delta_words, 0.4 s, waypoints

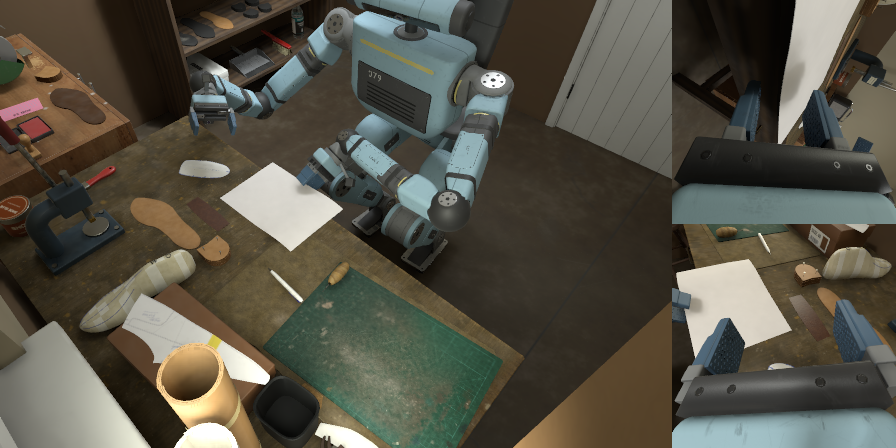R -344 820 1055, 32 23 -92, -88 -30 -37, 94. L -88 979 994, -71 52 -47, -43 -86 -29, 46. Camera 985, 0 76 65, 100 0 0

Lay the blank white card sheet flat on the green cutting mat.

R right 0 L left 20 near 13 tipnear 9 tipleft 13
